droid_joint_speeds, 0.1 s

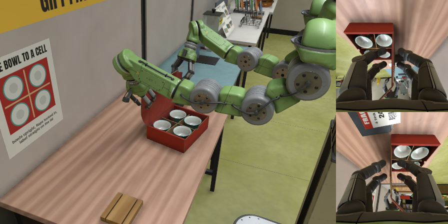R joints 13 24 58 29 157 141 -51, 631 -195 217, 10 49 -87, -99 10 -5, 24, tips 19 -20 147, 18 20 146, -18 20 146, -18 -20 147. L joints 3 44 32 33 86 -140 -126, 667 106 217, -2 -50 -87, 99 -12 5, 24, tips 19 20 146, 18 -20 146, -18 -20 147, -18 20 146. Torso joints 710. Base. Camera 122 1082 830, 35 -79 -51, -91 -42 3

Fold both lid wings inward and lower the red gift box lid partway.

[0.00, 0.00, 0.00, 0.00, 0.00, 0.00, 0.00, 0.83, 0.000, 0.026, 0.000, 0.000, -0.022, -0.001, 0.000, -0.026, -0.003, 0.000, 0.024, 0.007, 0.00, 0.00, 0.00, 0.00, 0.00, 0.00, 0.00, 0.83, 0.000, -0.011, 0.005, 0.000, 0.022, -0.001, 0.000, 0.016, -0.001, 0.000, -0.022, 0.000, 0.000, 0.000, 0.000, 0.00]
